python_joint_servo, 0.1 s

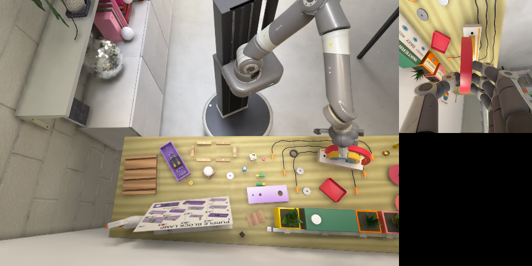R joints -70 30 -72 112 -99 -60 23, 621 183 246, 36 33 -87, -74 67 -5, 19, tips 0 -21 175, 30 20 178, 0 20 178, -30 20 178. Torso joints 681. Base. Camera 669 -402 1230, -36 3 -93, 38 92 -12
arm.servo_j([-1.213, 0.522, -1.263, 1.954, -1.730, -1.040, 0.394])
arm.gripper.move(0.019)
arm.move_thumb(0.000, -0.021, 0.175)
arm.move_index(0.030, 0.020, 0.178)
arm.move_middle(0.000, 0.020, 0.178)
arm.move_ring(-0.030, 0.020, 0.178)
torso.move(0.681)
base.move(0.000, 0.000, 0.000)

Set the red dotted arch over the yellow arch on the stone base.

arm.servo_j([-1.114, 0.542, -1.154, 1.890, -1.677, -1.118, 0.365])
arm.gripper.move(0.004)
arm.move_thumb(0.000, 0.007, 0.161)
arm.move_index(0.030, 0.004, 0.172)
arm.move_middle(0.000, 0.004, 0.172)
arm.move_ring(-0.030, 0.003, 0.171)
base.move(0.000, 0.000, 0.001)
